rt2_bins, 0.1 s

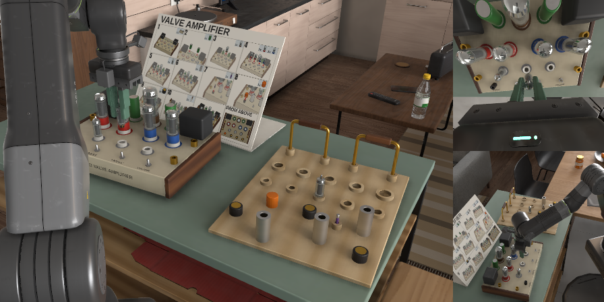R 73 560 144, 1 -1 -100, 85 -52 1, 18. Base. Camera 233 -451 610, 7 87 -49, 100 -8 1

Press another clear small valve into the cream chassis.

0 127 129 127 128 128 128 255 128 128 128
